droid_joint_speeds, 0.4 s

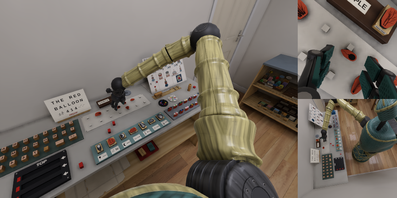R joints 120 48 36 109 78 45 49, 782 -322 56, 37 -2 -93, 23 -97 12, 60. Torso joints 629. Base. Head -40 40. Camera 116 -55 683, 59 -49 -65, -64 -77 0

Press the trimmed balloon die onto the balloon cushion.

[-0.11, 0.01, 0.11, -0.10, -0.10, 0.00, 0.66, 0.46, -0.001, 0.000, 0.000, 0.000, 0.00, 0.00]
